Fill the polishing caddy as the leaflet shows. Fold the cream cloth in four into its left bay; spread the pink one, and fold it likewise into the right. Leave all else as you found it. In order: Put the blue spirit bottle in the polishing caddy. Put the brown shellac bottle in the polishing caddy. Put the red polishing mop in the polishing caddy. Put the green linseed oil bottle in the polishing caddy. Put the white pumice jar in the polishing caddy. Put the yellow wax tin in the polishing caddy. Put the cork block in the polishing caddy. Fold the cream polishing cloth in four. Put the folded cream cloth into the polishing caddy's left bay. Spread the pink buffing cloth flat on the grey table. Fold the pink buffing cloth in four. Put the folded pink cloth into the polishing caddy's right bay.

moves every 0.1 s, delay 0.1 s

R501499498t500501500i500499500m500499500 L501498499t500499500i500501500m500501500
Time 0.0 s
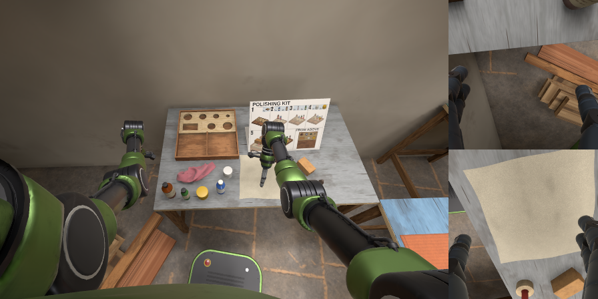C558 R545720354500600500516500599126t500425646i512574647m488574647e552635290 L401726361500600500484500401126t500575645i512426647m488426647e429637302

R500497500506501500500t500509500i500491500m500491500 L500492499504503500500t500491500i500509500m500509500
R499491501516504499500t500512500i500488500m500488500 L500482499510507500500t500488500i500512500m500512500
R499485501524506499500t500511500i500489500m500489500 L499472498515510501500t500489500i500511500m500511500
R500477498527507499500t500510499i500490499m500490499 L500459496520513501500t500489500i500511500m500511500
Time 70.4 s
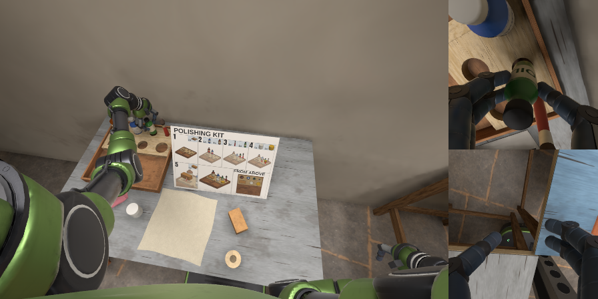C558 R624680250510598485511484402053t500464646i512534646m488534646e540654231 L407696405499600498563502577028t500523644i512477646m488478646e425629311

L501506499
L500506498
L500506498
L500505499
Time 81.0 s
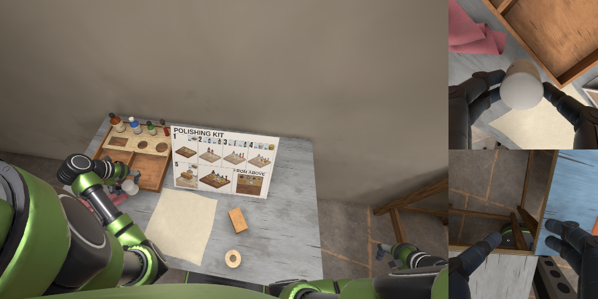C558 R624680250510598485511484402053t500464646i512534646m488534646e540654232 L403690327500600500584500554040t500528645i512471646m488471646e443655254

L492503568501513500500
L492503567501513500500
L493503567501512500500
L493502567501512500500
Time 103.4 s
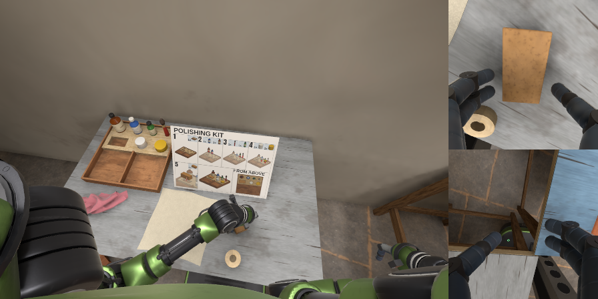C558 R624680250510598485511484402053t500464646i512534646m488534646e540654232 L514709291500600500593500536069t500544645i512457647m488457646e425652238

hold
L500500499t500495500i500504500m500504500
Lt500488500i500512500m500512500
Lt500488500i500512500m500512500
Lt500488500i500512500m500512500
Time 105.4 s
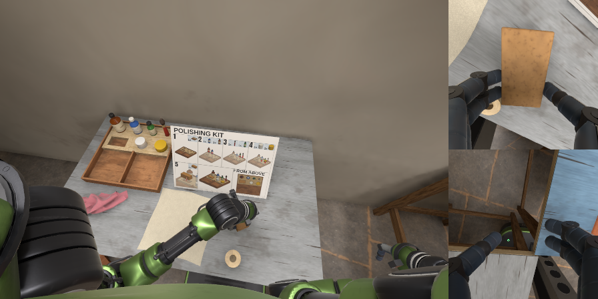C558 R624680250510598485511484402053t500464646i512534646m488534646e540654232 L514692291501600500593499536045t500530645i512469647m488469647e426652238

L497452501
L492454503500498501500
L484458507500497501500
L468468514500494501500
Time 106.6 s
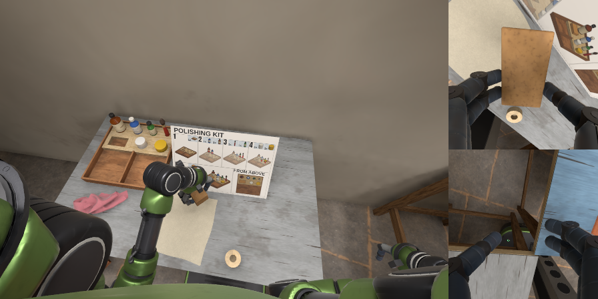C558 R624680250510598485511484402053t500464646i512534646m488534646e540654232 L472672310501600500580499560045t500530645i512469647m488469647e437650224

L432511534500488501500
L432511536500488501500
L433511538501487502500
L434511540500487502500
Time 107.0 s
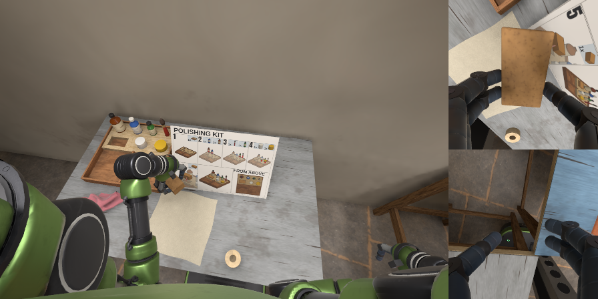C558 R624680250510598485511484402053t500464646i512534646m488534646e540654232 L449676323501600500570499571045t500530645i512469647m488469647e448652230

L436510541500487501500
L438510544500487501500
L439510546501487501500
L440510548501487501500
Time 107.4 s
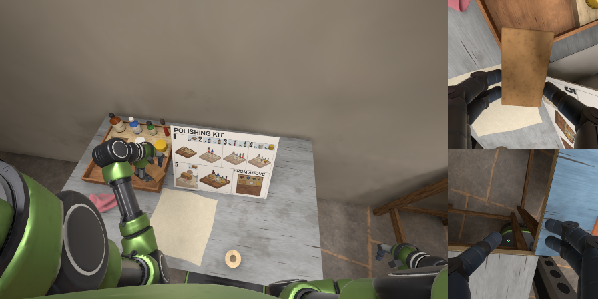C558 R624680250510598485511484402053t500464646i512534646m488534646e540654232 L427679337501600499558500581045t500530645i512469647m488469647e447655247

L441510549501487501500
L443510550500487501500
L444510552500487501500
L445509553501487501500
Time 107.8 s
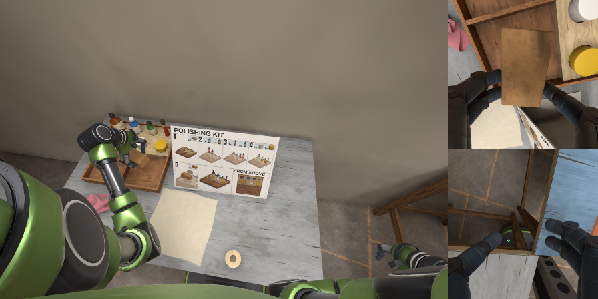C558 R624680250510598485511484402053t500464646i512534646m488534646e540654232 L406683354501600499545500589045t500530645i512469647m488469647e439654264

L446509553501487501500
L446509553501488501500
L446509552501488501500
L448510551501488501500
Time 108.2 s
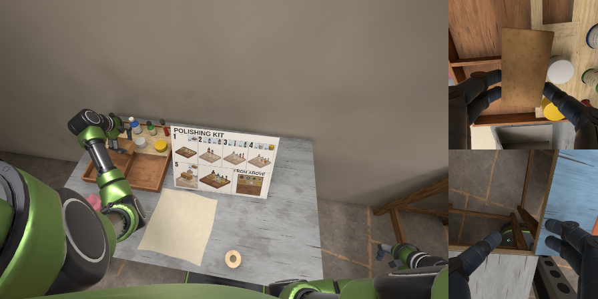C558 R624680250510598485511484402053t500464646i512534646m488534646e540654231 L387687373501600499531500595045t500530645i512469647m488469647e427647282

L452512548501488501500
L463517537501491501500
L475521526501493502500
L487525514
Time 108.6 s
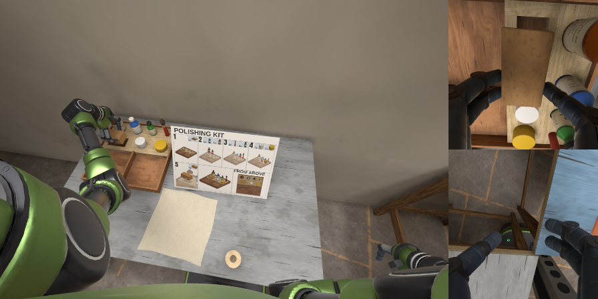C558 R624680250510598485511484402053t500464646i512534646m488534646e540654231 L371692388501600499519501598045t500530645i512469647m488469647e416636298

L494524506
L499517502
hold
hold
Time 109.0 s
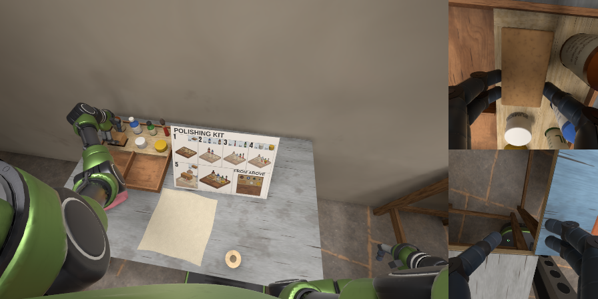C558 R624680250510598485511484402053t500464646i512534646m488534646e540654231 L369700391500600500516501599045t500530645i512469647m488469647e413632302

hold
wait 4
L502498498
hold
hold
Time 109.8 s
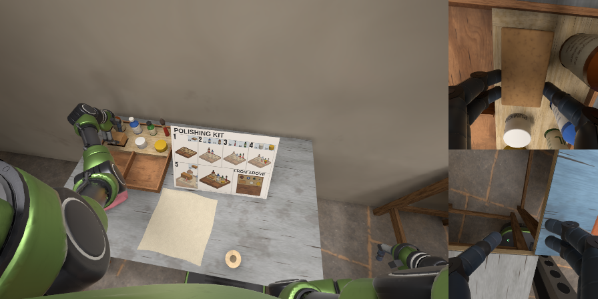C558 R624680250511598485511484402053t500464646i512534646m488534646e540654231 L369700391499600500516500599045t500530645i512469647m488469647e413632302

hold
hold
L500501500499500499500
L500503500
L500505500
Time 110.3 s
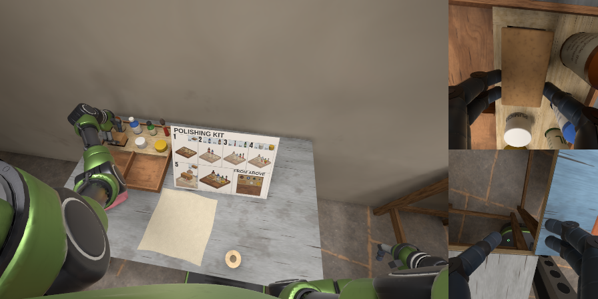C558 R624680250511598485511484402053t500464646i512534646m488534646e540654231 L369700391500600500516501599045t500530645i512469647m488469647e413632302

L500505500
L500506499
L501505499
L501506499
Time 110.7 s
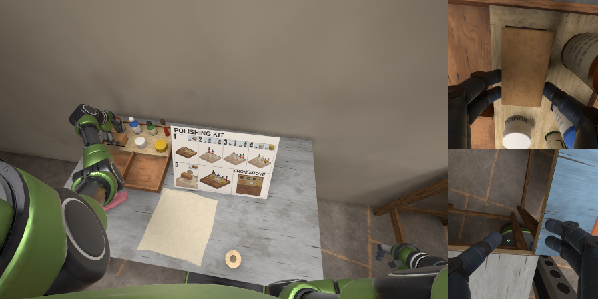C558 R624680250511598485511484402053t500464646i512534646m488534646e540654231 L369702391500600499516501599045t500530645i512469647m488469647e412631303

L501506499
L501506499
L501505499
L501505499
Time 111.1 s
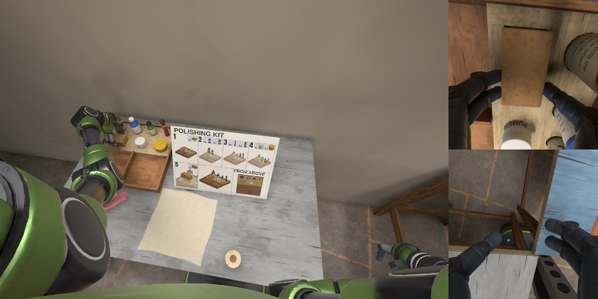C558 R624680250511598485511484402053t500464646i512534646m488534646e540654231 L369705391500600499516501599045t500530645i512469647m488469647e412630303

L500505499
L500506499
L500505499
hold
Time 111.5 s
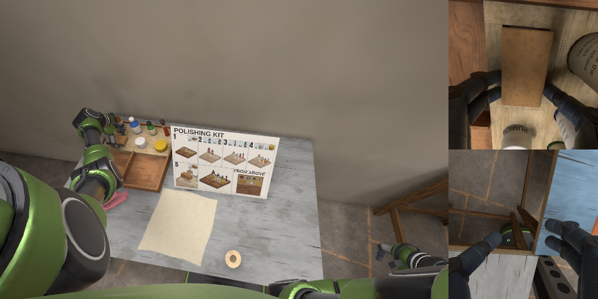C558 R624680250511598485511484402053t500464646i512534646m488534646e540654231 L369707391500600499516501599045t500530645i512469647m488469647e411630304

L501501499
hold
hold
L500499499
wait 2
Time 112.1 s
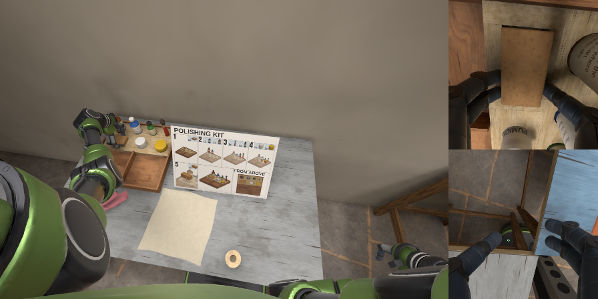C558 R624680250510598485511484402053t500464646i512534646m488534646e540654231 L369708392500600499516501599045t500530645i512468647m488469647e411629305

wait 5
Lt500487497i500512497
Lt500494499i500506499m500506499
Lt500501500i500499500m500499500
Lt500502500i500498500m500498500
Lt500503500i500497500m500497500
Lt500503500i500496500m500496500
Lt500506500i500495500m500495500
hold
L501498499i500498500m500498500
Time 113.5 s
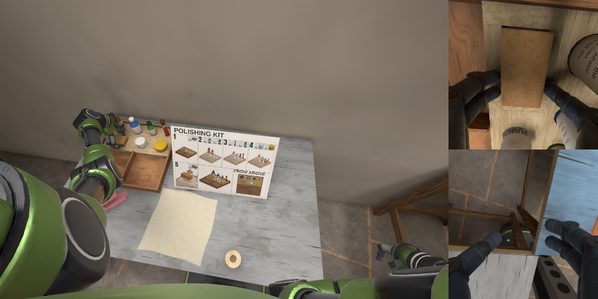C558 R624680250511598485511484402053t500464646i512534646m488534646e540654231 L369708391500600499516501599054t500535645i512464647m488464647e411629304

hold
hold
hold
L502488497
L505478494499501500500
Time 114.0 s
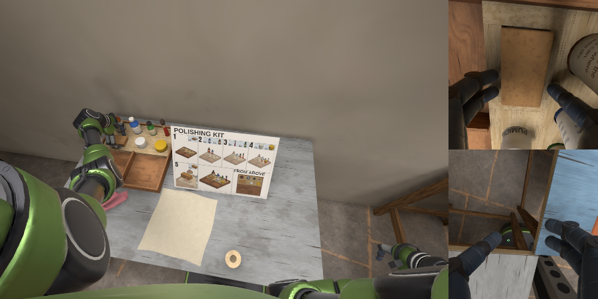C558 R624680250511598485511484402053t500464646i512534646m488534646e540654231 L369708391500600499516501599059t500538645i512462647m488462647e411629304

L516472480499502500500
L529473465498503500500
L539477451498503501500
L543479446498503501500
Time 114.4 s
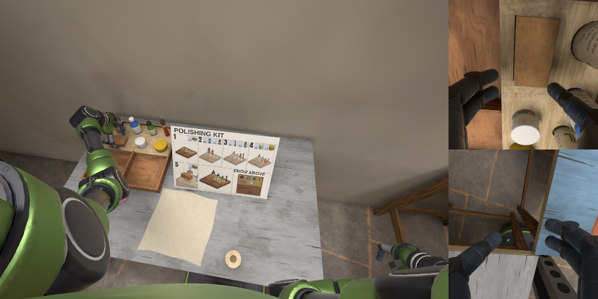C558 R624680250511598485511484402053t500464646i512534646m488534646e540654231 L373700386500600498518502598059t500539645i512462647m488462647e417637297

L545481445498504500500
L546482446497504500500
L548482448497504500500
L551482451497504500500
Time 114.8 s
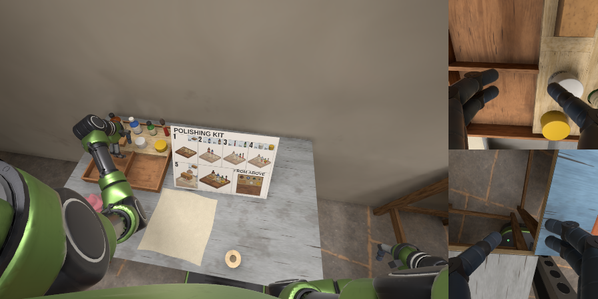C558 R624680250511598485511484402053t500464646i512534646m488534646e540654232 L388693368499600496522504597059t500539645i512462647m488462647e429649279

L554482454497504500500
L557482457497504500500
L559482461497504500500
L561482465497504500500
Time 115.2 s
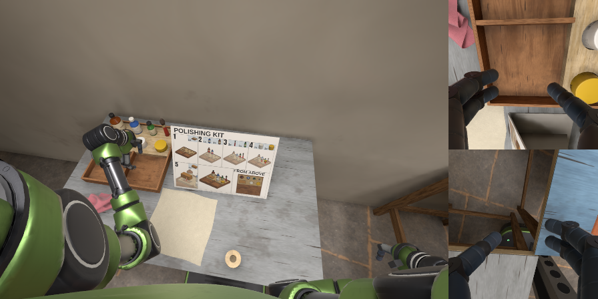C558 R624680250511598485511484402053t500464646i512534646m488534646e540654231 L407687352497600494527507596059t500539645i512462647m488462647e440654263

L563482470497504500500
L564482473497504500500
L565482475497504499500
L565485476498504499500
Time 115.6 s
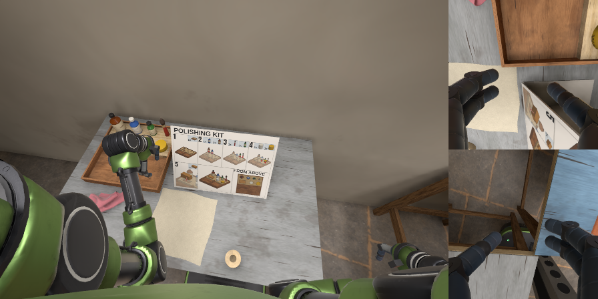C558 R624680250510598485511484402053t500464646i512534646m488534646e540654232 L428680341496600491531510594059t500539645i512462647m488462647e446655252

L560498479498504499500
L551514482498503500500
L533525487
L517526493
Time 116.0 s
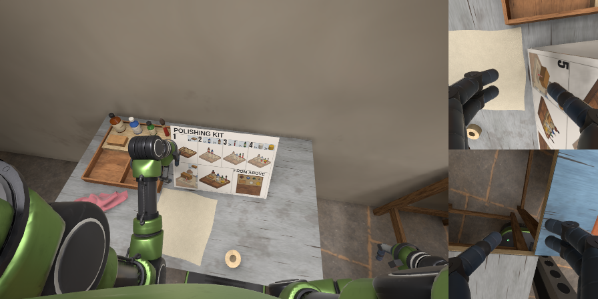C558 R624680250510598485511484402053t500464646i512534646m488534646e540654232 L451680333495599489536513593059t500539645i512462647m488462647e445654242

L505519497
hold
hold
hold
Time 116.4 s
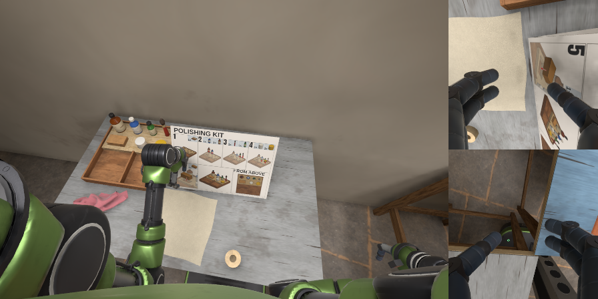C558 R624680250510598485511484402053t500464646i512534646m488534646e540654232 L454686332495599488536513592059t500539645i512462647m488462647e445654240

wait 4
L499500500
hold
hold
hold
L500499499
R500495499e500496500 L500495499e500496500
R500488499e500488500 L500487499e500488500
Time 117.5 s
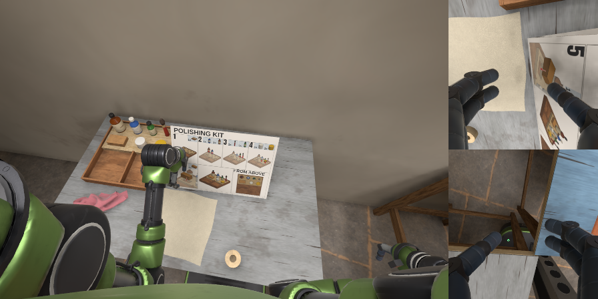C558 R624680250510598485511484402053t500464646i512534646m488534646e540654232 L454686332495599488536513592059t500539645i512462647m488462647e445654240

R500478499e500480500 L499479499e500480500
R499471499e501476500 L499471499e500476501
R499469499e502475500 L499469499e500475502
R500472499e501475500 L500471499e500475501
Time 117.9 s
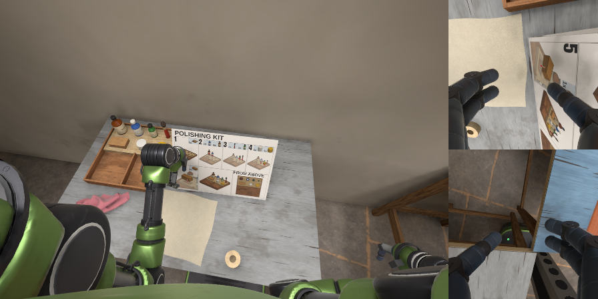C558 R624679250510598485511484402053t500464646i512534646m488534646e540654232 L453685332495599488536513592059t500539645i512462647m488462647e445654240

R500473499e501475500 L500473499e500475501
R500475499e500475500 L500475499e500475500
R499475499e500475500 L500476499e500475500
R499478499e499475500 L499478499e500475499
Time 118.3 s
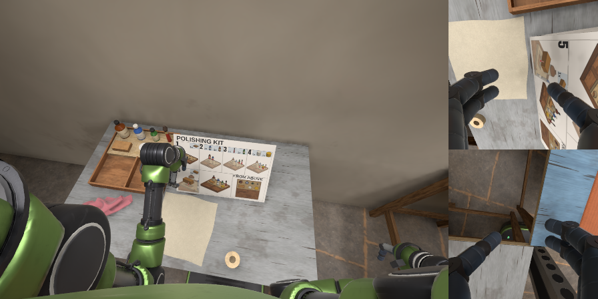C558 R624678250510598485511484402053t500464646i512534646m488534646e541654232 L454684332495599488536513592059t500539645i512462647m488462647e445654240

R499483499e497476500 L499484499e500477498
hold
L500497499
hold
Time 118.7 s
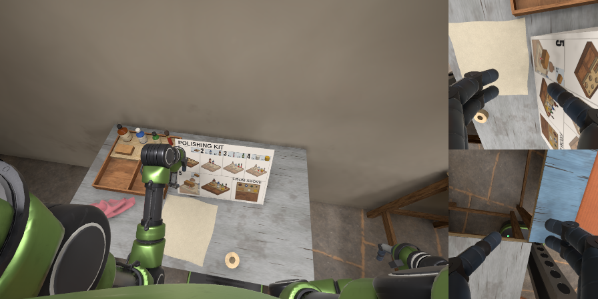C558 R624680250510598485511484402053t500464646i512534646m488534646e540654232 L453686332495599488536513592059t500539645i512462647m488462647e445654240

hold
B500501500
B499507500
B498517500
